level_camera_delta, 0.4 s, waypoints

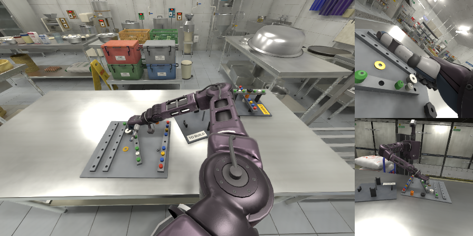R -232 488 402, -33 94 4, -94 -33 11, 1, tips 103 21 36, 17 35 53, 4 33 54, -8 32 49, -16 33 46. Base. Head -52 44. Camera 538, 0 70 72, 100 0 0

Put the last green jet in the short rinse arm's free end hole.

R496489503500501499512t483484537i500499534m500512543r499501506l498500505 B500500500
